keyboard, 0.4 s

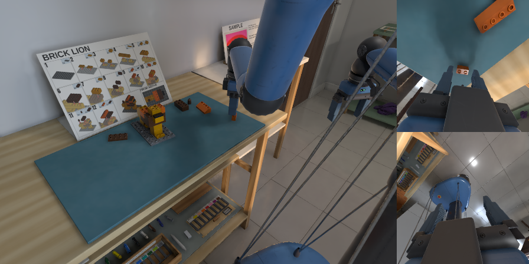R 510 448 737, 0 100 0, 98 0 21, 94. L 142 485 837, 0 100 0, 24 0 97, 45. Camera 539, 1 58 81, 100 -2 0

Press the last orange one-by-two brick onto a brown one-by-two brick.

L> d1 f20 w2
